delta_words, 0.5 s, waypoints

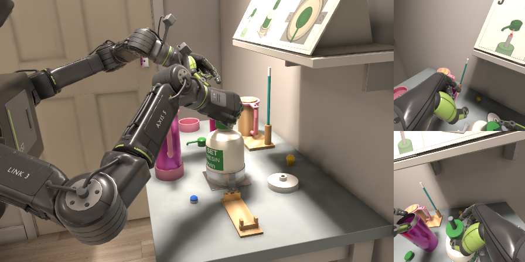R 57 260 814, 5 68 73, 100 1 -7, 25, tips 15 19 124, 17 74 125, 6 43 70, -10 40 62, -21 40 56. L 33 198 935, 61 67 -42, -57 1 -82, 24, tips 15 -20 124, 15 -75 125, 6 -43 74, -10 -40 66, -21 -39 60. Base. Camera 446, -2 34 94, 100 5 0

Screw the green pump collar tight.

R left 1 up 1 away 4 cw 35 close 15t503534490i502467488m500500494r500500496l500501496 L down 1 away 1 open 1t500500500i500500500m500500500l501500499 B500500500
